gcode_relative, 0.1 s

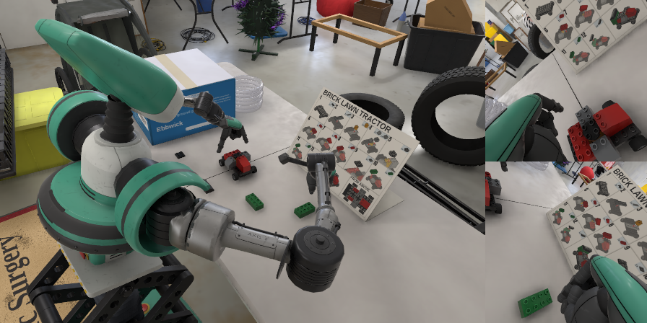R 587 -202 842, -1 -1 -100, 85 52 -1, 0, tips 21 44 80, 17 47 124, 7 44 74, -10 40 66, -22 39 60. L 558 160 832, 0 0 -100, -99 14 0, 71, tips 15 12 123, 15 -106 124, 7 -43 74, -10 -40 66, -22 -39 60. Base. Camera -144 -707 1629, 52 60 -62, 76 -65 1

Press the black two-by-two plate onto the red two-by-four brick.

T1 G91 G1 X0.0 Y0.0 Z0.0 A0.0 B0.0 C0.0 S0.1
T2 G91 G1 X-5.1 Y7.3 Z3.7 A0.0 B0.0 C0.0 S56.1
T2 M100 (thumb) -0.4 -4.9 0.1
T2 M100 (index) -0.5 3.6 0.2
